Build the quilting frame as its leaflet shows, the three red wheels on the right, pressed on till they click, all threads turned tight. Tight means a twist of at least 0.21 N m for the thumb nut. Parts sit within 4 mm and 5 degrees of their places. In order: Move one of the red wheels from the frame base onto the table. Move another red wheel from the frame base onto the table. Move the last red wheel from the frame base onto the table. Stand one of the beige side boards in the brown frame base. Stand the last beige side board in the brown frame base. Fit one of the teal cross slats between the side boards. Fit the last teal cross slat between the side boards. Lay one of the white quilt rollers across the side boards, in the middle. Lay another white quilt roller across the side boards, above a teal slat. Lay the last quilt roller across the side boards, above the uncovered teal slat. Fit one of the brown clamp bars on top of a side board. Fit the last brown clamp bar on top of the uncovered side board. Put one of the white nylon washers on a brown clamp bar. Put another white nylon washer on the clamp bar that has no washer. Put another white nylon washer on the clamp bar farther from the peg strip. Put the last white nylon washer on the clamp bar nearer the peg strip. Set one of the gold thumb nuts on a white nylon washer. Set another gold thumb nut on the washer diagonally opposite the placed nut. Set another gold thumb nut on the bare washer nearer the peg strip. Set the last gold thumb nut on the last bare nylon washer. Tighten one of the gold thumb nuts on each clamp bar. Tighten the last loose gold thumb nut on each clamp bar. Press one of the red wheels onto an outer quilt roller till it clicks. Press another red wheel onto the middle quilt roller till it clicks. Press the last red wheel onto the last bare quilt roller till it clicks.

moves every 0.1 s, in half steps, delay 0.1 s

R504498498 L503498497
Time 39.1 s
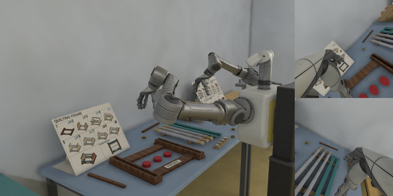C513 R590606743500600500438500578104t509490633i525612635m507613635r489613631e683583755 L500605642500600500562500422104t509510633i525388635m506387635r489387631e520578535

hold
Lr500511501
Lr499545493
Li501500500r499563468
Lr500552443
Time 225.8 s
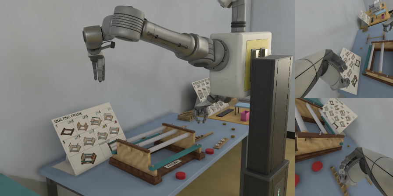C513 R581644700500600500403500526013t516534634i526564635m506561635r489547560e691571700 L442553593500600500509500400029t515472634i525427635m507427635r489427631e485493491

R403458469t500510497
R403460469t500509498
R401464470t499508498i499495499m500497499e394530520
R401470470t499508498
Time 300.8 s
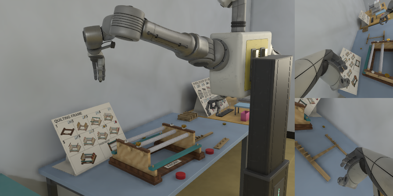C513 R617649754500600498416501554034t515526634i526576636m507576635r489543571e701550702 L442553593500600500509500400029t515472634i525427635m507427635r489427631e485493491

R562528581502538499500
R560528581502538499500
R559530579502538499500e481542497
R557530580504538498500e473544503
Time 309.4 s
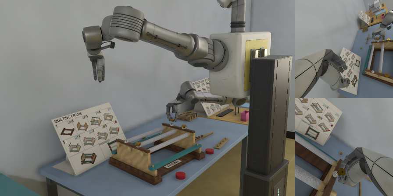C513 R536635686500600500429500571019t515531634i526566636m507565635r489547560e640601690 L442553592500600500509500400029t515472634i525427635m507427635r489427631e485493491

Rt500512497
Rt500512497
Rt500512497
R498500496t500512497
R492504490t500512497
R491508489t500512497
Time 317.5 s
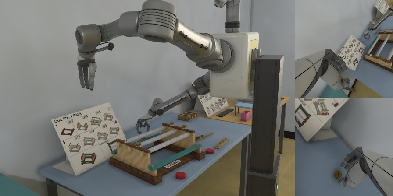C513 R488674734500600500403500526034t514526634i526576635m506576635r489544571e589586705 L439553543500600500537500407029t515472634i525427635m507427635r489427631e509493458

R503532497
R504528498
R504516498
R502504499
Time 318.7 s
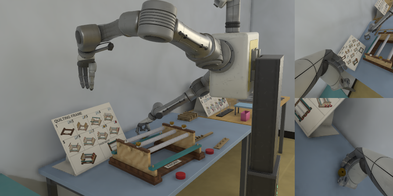C513 R488681734500600500403500526034t514526634i526576635m506576635r489544571e585588701 L439553543500600500537500407029t515472634i525427635m507427635r489427631e509493458

hold
Rt501503500i500498500m500497500
Rt501505500i500496500m500496500
Rm500496500
Rt501504500i500496500m500496500
Rt501504500i500496500m500496500
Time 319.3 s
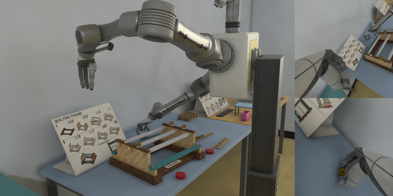C513 R488681734500600500403500526027t515530634i526572635m506573635r489544571e585588701 L439553543500600500537500407029t515472634i525427635m507427635r489427631e509493458

Rt501504500m500496500
Rt500499500i500499500m500499500
Rt500504499
Rt501509497i499497499m500497498r500500497
Rt501512497i499496499m500496498
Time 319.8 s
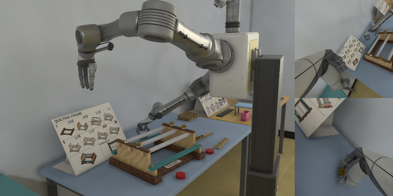C513 R488681734500600500403500526023t515531634i526570635m506570635r489544571e585588701 L439553543500600500537500407029t515472634i525427635m507427635r489427631e509493458

R504488498t501510497i499495499m500495498r500500497
R504470498t500510498r500500497
R502450490t500509498r500500497
R499434472t500509498r500500497
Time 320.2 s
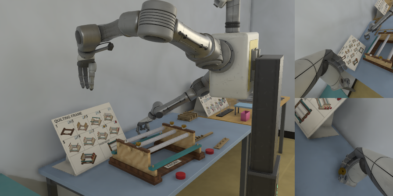C513 R488679734500600500403500526020t516534634i526570635m506570635r489544568e587587702 L439553543500600500537500407029t515472634i525427635m507427635r489427631e509493458

R495430450t500509497r500501497e531488522
R487432427t500510497r500501497
R485440411498498501500t500510497r500501497
R483444407t500509498r500501497
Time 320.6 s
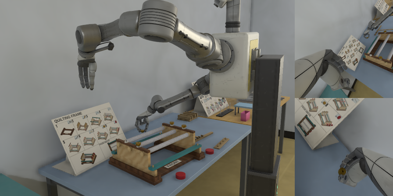C513 R486665724500600501403500526020t516533634i526570635m506570635r489545563e594586706 L440553543500600500537500407029t515472634i525427635m507427635r489427631e509493458

R483448403t500509498
R483452401t500509498r500501499
R483456403t500510497
R483456401t500510497
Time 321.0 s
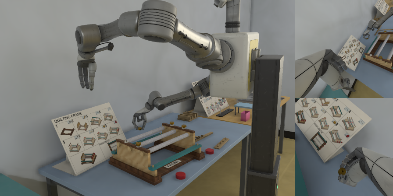C513 R483654705499600501403499526020t516533634i526570635m506569635r489546560e595589704 L439553543500600500537500407029t515472634i525427635m507427635r489427631e509493458

R483458401t500510497e469510478
R483460401t500509497e464508476
R485460400t500509498e460510471
R485460400t500509498e458512466
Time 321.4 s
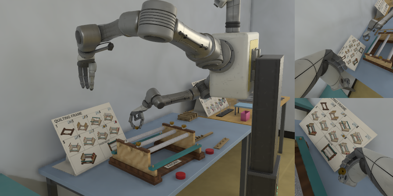C513 R479645684499600500403499526020t516533634i526570635m506569635r489546560e590592699 L439553543500600500537500407029t515472634i525427635m507427635r489427631e509493458

R484462398t500509498e453512461
R484462398t500509497i499495498e450510458
R484464398t500509497e449508454
R484466398t500509498e447508451
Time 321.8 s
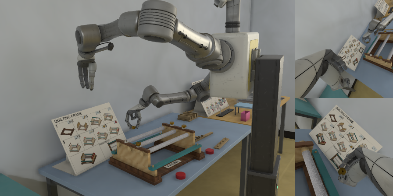C513 R475637663499600500403499526020t516533634i526570635m506569635r489546560e582594692 L439553543500600500537500407029t515472634i525427635m507427635r489427631e509493458

R484466398t500510498e445506447
R484468398t499510498e444504443
R486472398t499510497e446502438
R486476398t499510497e447500435
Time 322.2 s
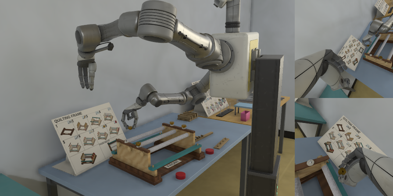C513 R471631641499600500403499526020t516533634i525569635m506569635r489546560e572596681 L439553543500600500537500407029t515472634i525427635m507427635r489427631e509493458

R487488406t499510497e455500439
R490504424t499509497
R495522452t499509497
R500534478t499509497
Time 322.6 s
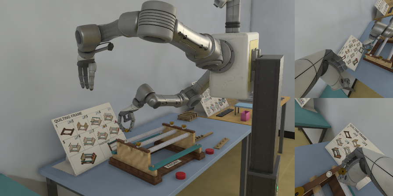C513 R468629622500600500403500526020t516533634i525570635m506569635r489546560e563597668 L439553543500600500537500407029t515472634i525427635m507427635r489427631e509493458

R503528497t499510498
R505514502t499510498
Rt499510498
R503498501t499510497
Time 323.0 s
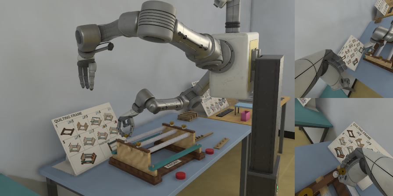C513 R468634619500600500403500525020t516533634i525570635m506569635r489546560e564598665 L439553543500600500537500407029t515472634i525427635m507427635r489427631e509493458

Rt499510497
Rt499510497
Rt499509497
R503498503t499509497
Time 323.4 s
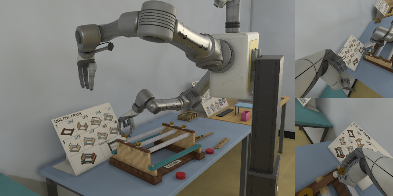C513 R468634619500600500403500525020t516533634i525570635m506569635r489546560e564598665 L439553543500600500537500407029t515472634i525427635m507427635r489427631e509493458

Rt499509497
Rt499510498
Rt498509498
Rt498510498
